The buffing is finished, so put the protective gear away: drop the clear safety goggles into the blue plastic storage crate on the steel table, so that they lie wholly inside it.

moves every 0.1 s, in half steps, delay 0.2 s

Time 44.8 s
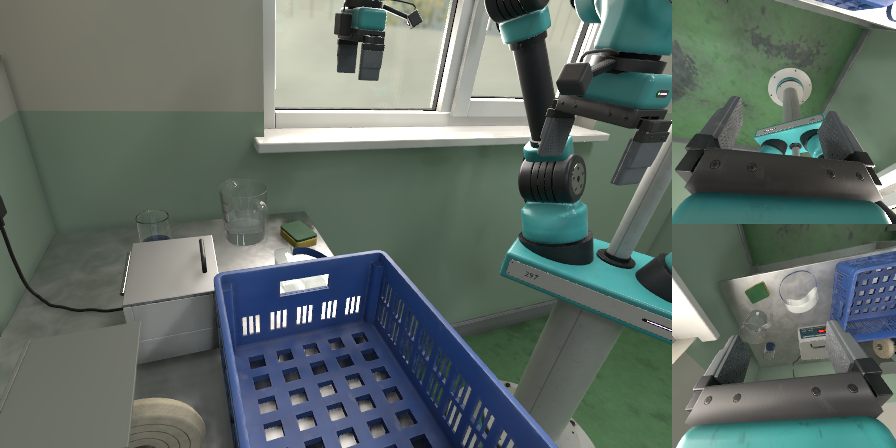C528 R511523445500600501537501407094 L581534363499600500463500593094

hold
R495510496500506500500
R487526490500518500500
R480542482499528497500
R475552478499534497500
R471556476499536497500
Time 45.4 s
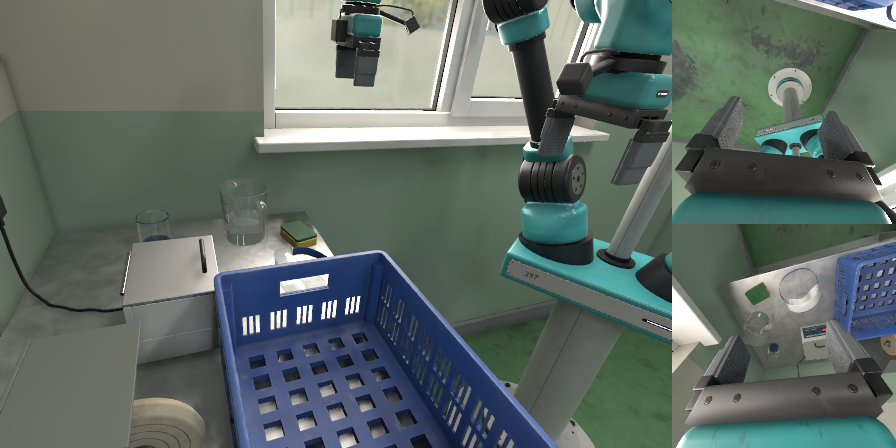C528 R510526444500600501531501405094 L581534363499600500463500593094

R471556476498538499500
R471556476500538500500
R471558476500538500500
R473558477498536499500
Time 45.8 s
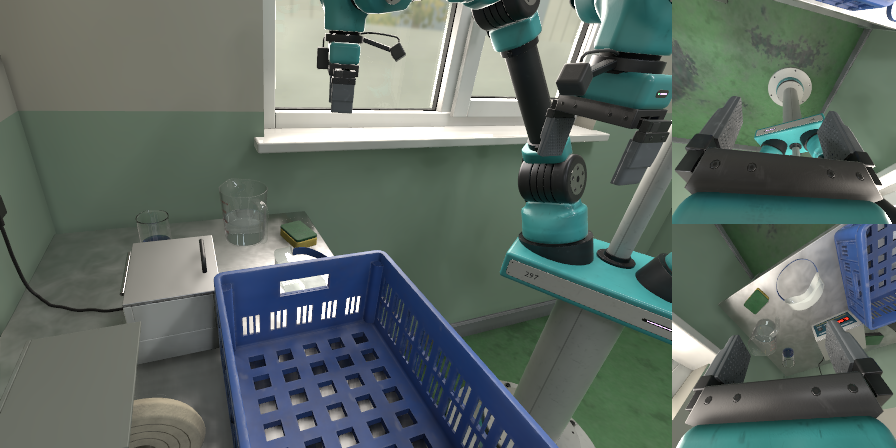C528 R503539438502600500500500400094 L581534363499600500463500593094

R473558477498536499500
R471560476499538497500
R471560476499538497500
R473562477498536499500
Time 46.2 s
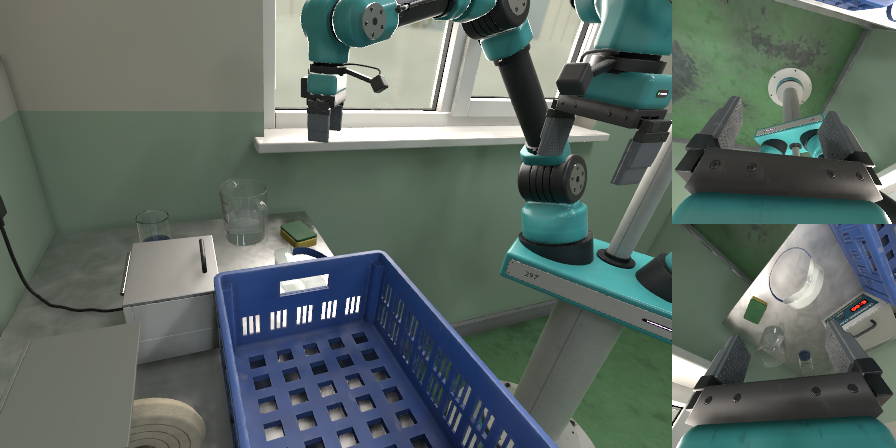C528 R498551434503600499476499403094 L581534363499600500463500593094

R472566474498536499500
R472570474498538499500
R472570474500536500500
R471576476500536500500
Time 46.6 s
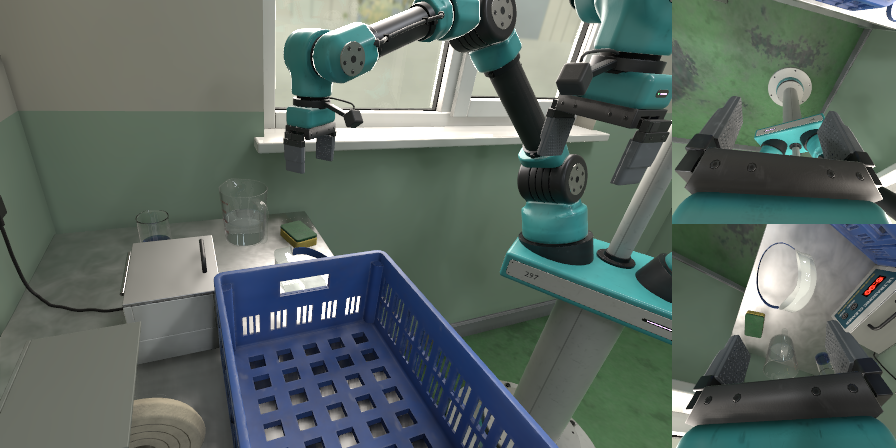C528 R491567427504600497446499416094 L581534363499600500463500593094

R470586473499538497500
R474592475498534499500
R478596477498528499500
R483588484500520500500
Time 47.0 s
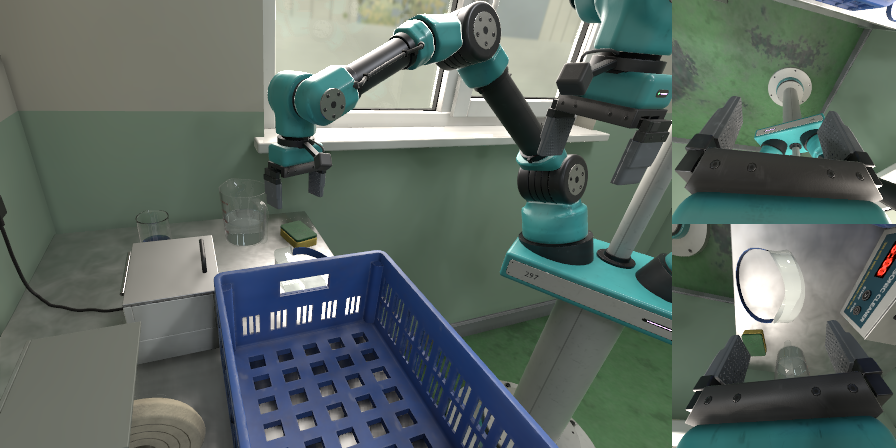C528 R485584422504600495425500434094 L581534363499600500463500593094

R492570490500510500500
R496542494
R499518497
hold
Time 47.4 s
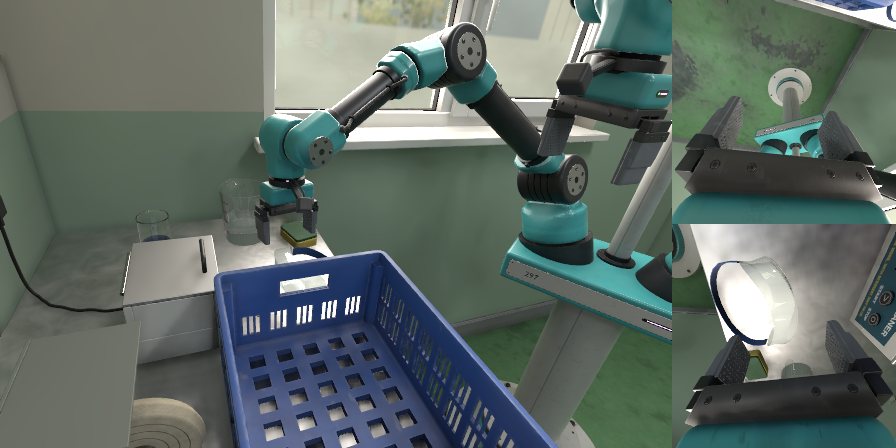C528 R482602419504600495417500444094 L581534363499600500463500593094

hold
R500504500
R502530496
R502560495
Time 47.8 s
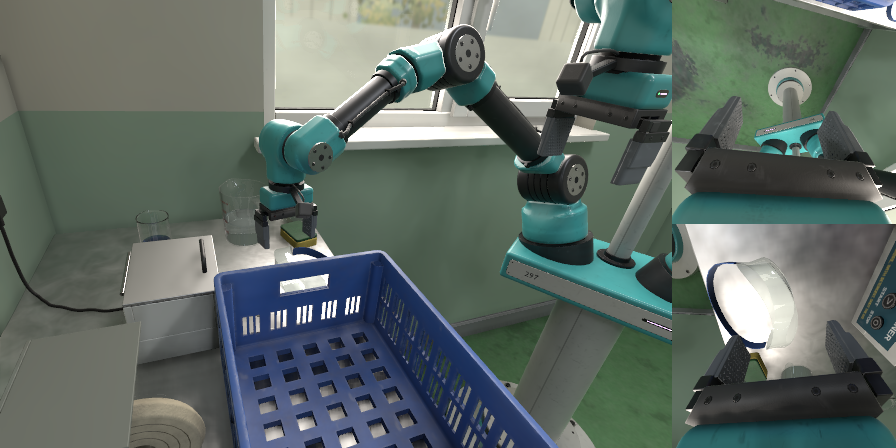C528 R482603418503600495417500444094 L581534363499600500463500593094

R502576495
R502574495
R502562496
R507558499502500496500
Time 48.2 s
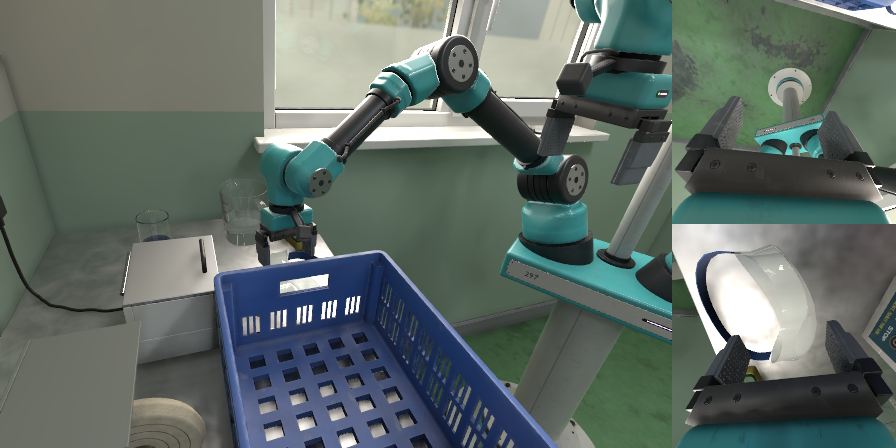C528 R482616417503600495417499444094 L581534363499600500463500593094

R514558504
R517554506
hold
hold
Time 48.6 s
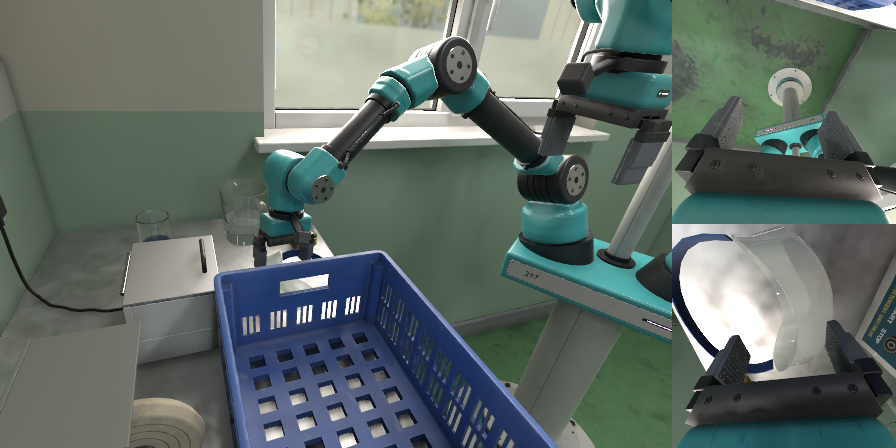C528 R481617416497599489417491445094 L581534363499600500463500593094

hold
R517524510
R517496510
R507470499511500485500
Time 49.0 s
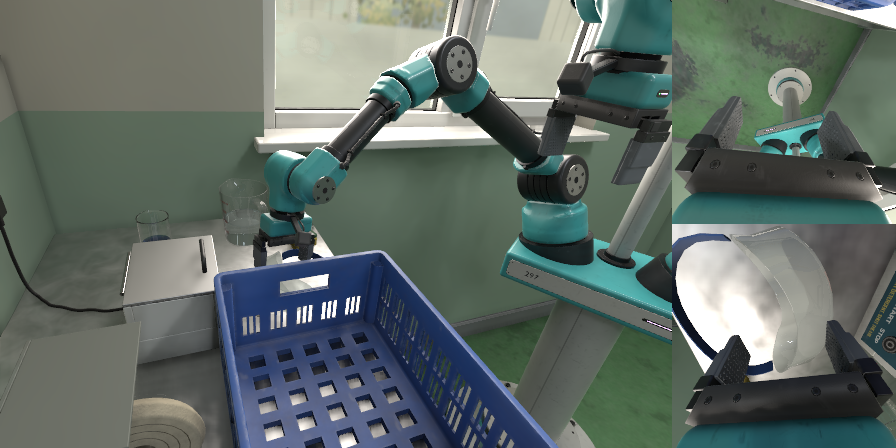C528 R480618416496599488417490445094 L581534363499600500463500593094

R493448481509504491500
R485458469507506494500
R485484465503506497500
R491500476501504498500
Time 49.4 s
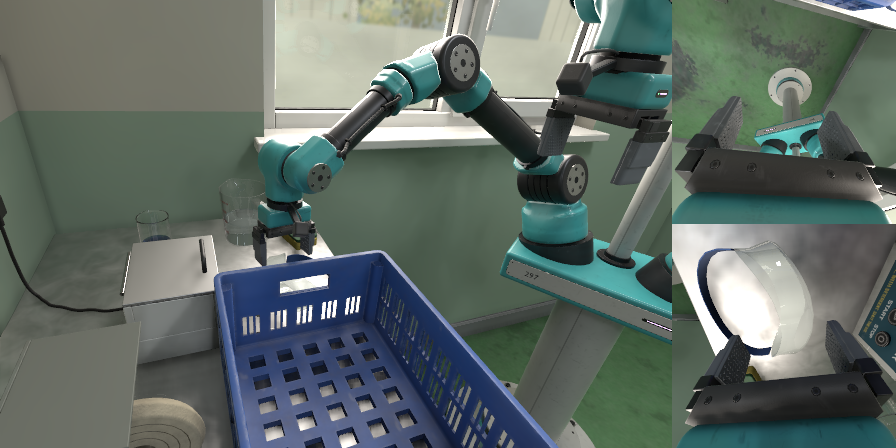C528 R481610414502600493416498446094 L581534363499600500463500593094

hold
hold
R500498500
hold
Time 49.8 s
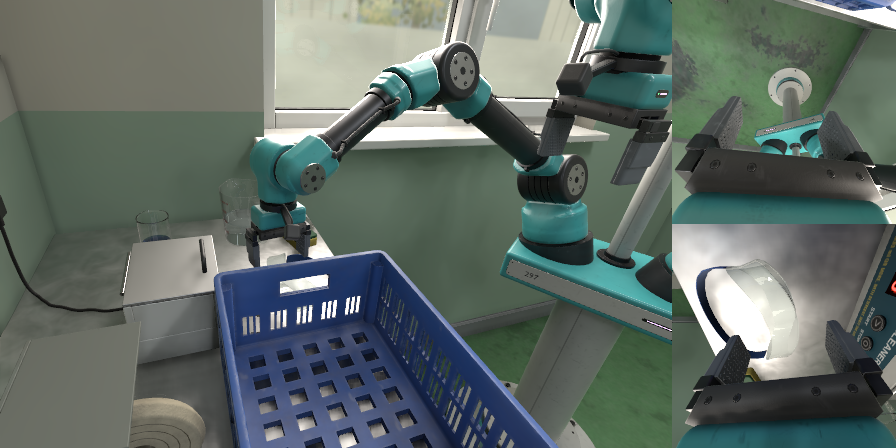C528 R479609410503600494415500448094 L581534363499600500463500593094

hold
R501512498493498497500
R502524495485496493500
R504532491481494489500
R505532489477492487500
R504534491481494489500
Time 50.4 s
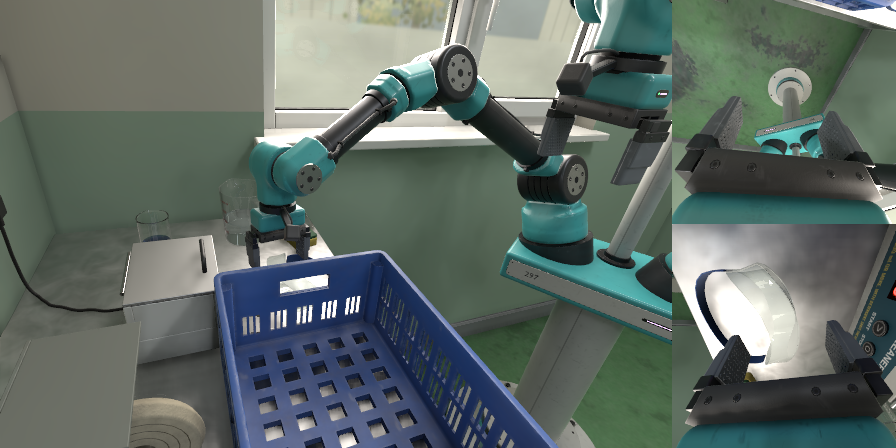C528 R479612410506599489415499447094 L581534363499600500463500593094

R502530495485496493500
R502530495491496496500
R502530495
R502518496
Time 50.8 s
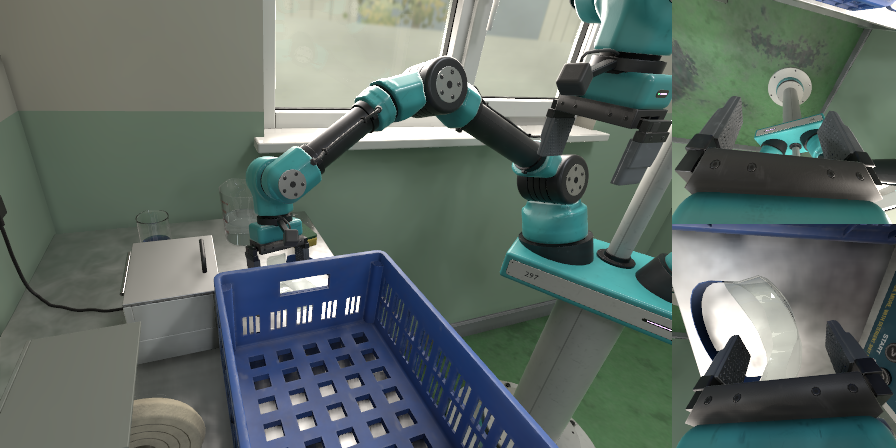C528 R480619408514596476418498443094 L581534363499600500463500593094

hold
hold
R500502500500500500460
R500502500500500500460
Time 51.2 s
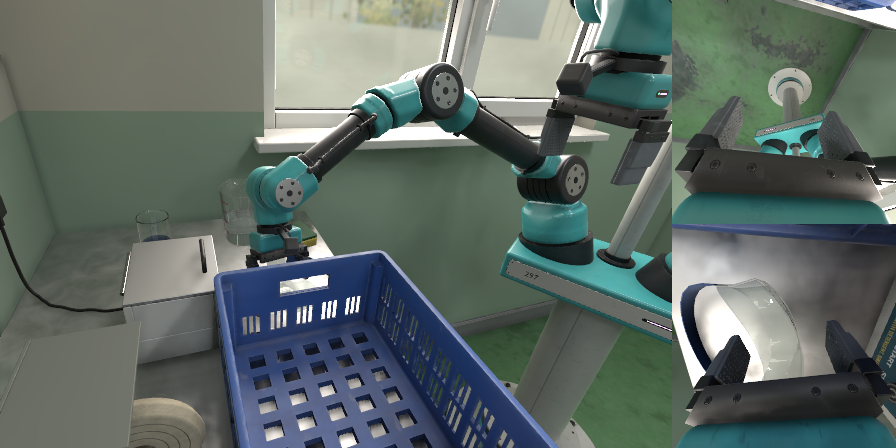C528 R481623407515596474418498443094 L581534363499600500463500593094

R500500500500502500460
R500498500500502500460
R500500500500500500460
R500500500500500500460
